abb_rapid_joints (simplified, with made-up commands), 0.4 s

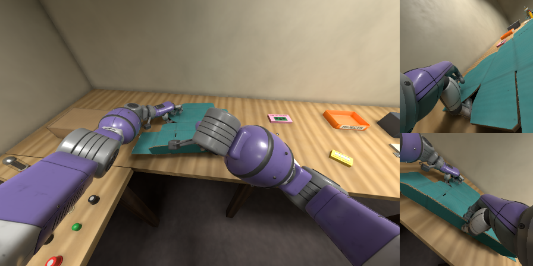R joints 68 19 -55 127 15 -111 59, 447 -9 116, 7 0 -100, 100 6 7, 0, tips 14 40 124, 23 53 125, 5 53 125, -10 43 55. L joints 85 13 -29 18 107 -54 -93, 716 118 21, 32 -43 -84, -51 67 -53, 26, tips 16 -18 106, 16 -75 108, 6 -44 74, -10 -40 66. Torso joints 441. Base. Head 0 46. Camera 163 0 476, 69 0 -72, 0 -100 0
T_ROB_R: MoveAbsJ [68.4,18.5,-54.8,127.4,15.1,-111.2,59.3], v10, fine, tool0;
T_ROB_R: g_MoveTo 0.0;
T_ROB_R: Set_thumb [14.2,40.4,124.0];
T_ROB_R: Set_index [22.5,53.4,124.6];
T_ROB_R: Set_middle [5.3,53.2,125.2];
T_ROB_R: Set_ring [-9.8,42.8,55.4];
T_ROB_L: MoveAbsJ [84.9,12.7,-28.8,17.9,106.5,-54.3,-92.9], v10, fine, tool0;
T_ROB_L: g_MoveTo 26.5;
T_ROB_L: Set_thumb [16.3,-18.0,106.2];
T_ROB_L: Set_index [16.4,-75.3,107.8];
T_ROB_L: Set_middle [5.9,-43.6,74.4];
T_ROB_L: Set_ring [-9.8,-40.2,66.2];
Set_torso [441.3];
Set_base [0.0,0.0,0.0];
Set_head [-0.1,46.1];

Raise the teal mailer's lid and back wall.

T_ROB_R: MoveAbsJ [60.4,23.6,-62.9,128.4,2.0,-100.6,63.4], v200, fine, tool0;
T_ROB_R: Set_thumb [16.8,61.1,115.2];
T_ROB_R: Set_index [21.5,45.7,121.7];
T_ROB_R: Set_middle [5.0,41.2,119.1];
T_ROB_R: Set_ring [-9.8,42.4,55.7];
T_ROB_L: MoveAbsJ [88.4,10.3,-32.3,10.8,111.3,-54.2,-96.9], v80, fine, tool0;
T_ROB_L: g_MoveTo 26.1;
T_ROB_L: Set_thumb [16.9,-18.1,106.2];
T_ROB_L: Set_index [16.2,-74.9,107.1];
T_ROB_L: Set_middle [5.9,-43.6,74.6];
T_ROB_L: Set_ring [-10.0,-40.3,66.6];
Set_torso [440.3];
Set_base [0.1,0.0,0.0];
Set_head [0.0,46.1];
